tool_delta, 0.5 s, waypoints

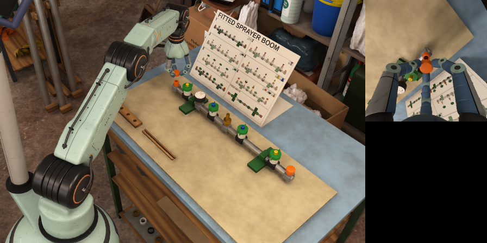R -22 986 1255, 0 100 0, 64 0 77, 23, tips 0 -20 146, 18 10 146, -16 9 146. Base. Camera 1104, 0 71 70, 100 0 0

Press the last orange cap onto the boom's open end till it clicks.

R500500510500500500485t500513494i485491492m515489491 B500500500
